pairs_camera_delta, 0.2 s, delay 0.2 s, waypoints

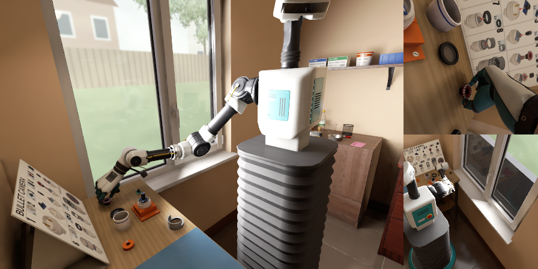R -422 286 847, -40 81 43, -39 28 -88, 23, tips 15 19 124, 15 70 125, 7 44 72, -10 40 64, -21 39 58. Base. Camera 520, -5 -96 -28

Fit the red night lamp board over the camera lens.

position x=+9 y=-29 z=-9 rotation rx=+0.0 ry=+0.0 rz=+0.2 grip=-15 thumb thumb_x=+1 thumb_y=+12 thumb_z=-2 index index_x=+1 index_y=-10 index_z=-2 middle middle_x=+0 middle_y=+0 middle_z=-4 ring ring_x=+0 ring_y=+0 ring_z=-4 little little_x=+1 little_y=+1 little_z=-3 | base forward=+0 left=+0 turn_left=+0.0
